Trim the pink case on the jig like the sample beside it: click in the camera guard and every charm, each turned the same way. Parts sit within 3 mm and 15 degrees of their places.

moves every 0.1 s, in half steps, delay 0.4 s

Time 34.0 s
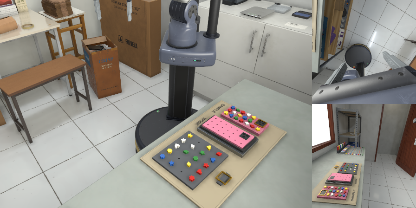C536 R456584504500600500402500517110e516506559

hold
B502498501
B508493504
B517485509
R496502497 B525478513
B533472517
B538468520
B544463524
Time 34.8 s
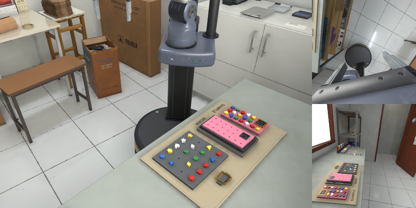C536 R453584499500600500401500516110e513506556

B547460525
B550458526
B551456527
B550457526
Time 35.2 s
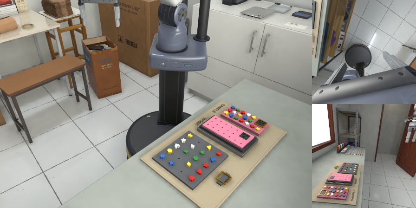C536 R442584479500600500400500509110e499506541

B548460525
B545462524
B540466521
B535470518
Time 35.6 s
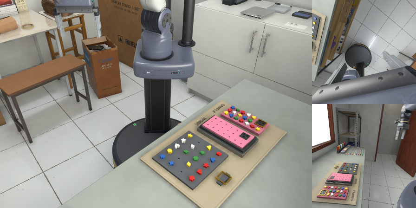C536 R429584453500600500400500501110e481506520

B528476515
B519483511
B510491506
hold
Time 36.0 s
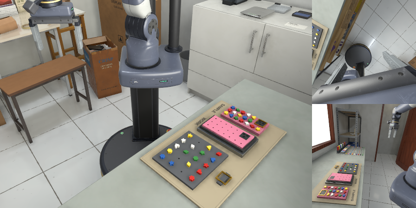C536 R421584434500600500400500496110e468506501

hold
hold
hold
hold
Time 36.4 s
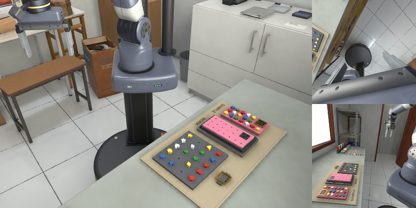C536 R419584427500600500400500494110e464506496

hold
R520504500500494500460
R544508496500490500460
R570512492500484500460
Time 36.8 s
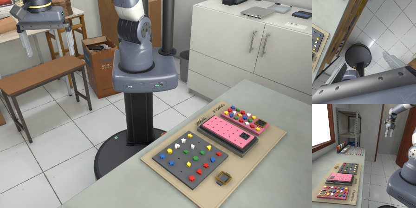C536 R419584428500600500400500494110e464506496

R587514493500480500460
R598518490500480500460
R608520490500480500467
R608520490500480498500
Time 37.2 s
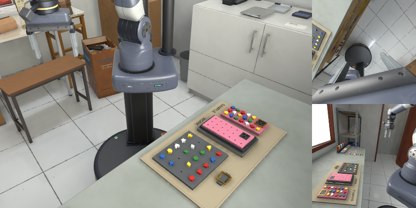C536 R428586427500600500401500486087e467505497

R606520490500478498500
R608520488500478498500
R606520488500480498500
R610520488500480498500
